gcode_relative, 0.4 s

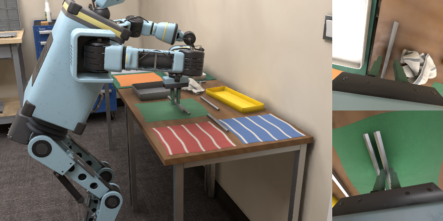R 439 -8 817, -1 0 -100, -100 -1 1, 14. L 647 361 837, 1 -1 -100, 3 -100 1, 33. Base. Camera -102 -1614 1381, 28 90 -34, 95 -30 -1

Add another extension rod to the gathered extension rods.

T1 G91 G1 X-0.2 Y0.2 Z-0.8 A0.0 B0.0 C0.0 S9.4
T2 G91 G1 X0.4 Y0.6 Z-1.5
